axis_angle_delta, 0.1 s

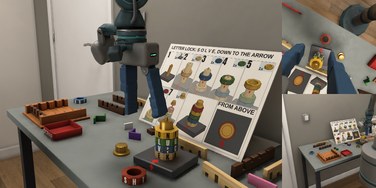R 520 -55 152, 1 0 -100, -60 80 0, 68. Base. Camera 421 -677 340, 18 95 -24, 98 -19 0

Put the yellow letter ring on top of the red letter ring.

position: 3.8 2.5 0.2; rotation: 0.17 0.96 0.22 0.2; gripper: 6.8
base: 0.0 0.0 0.0
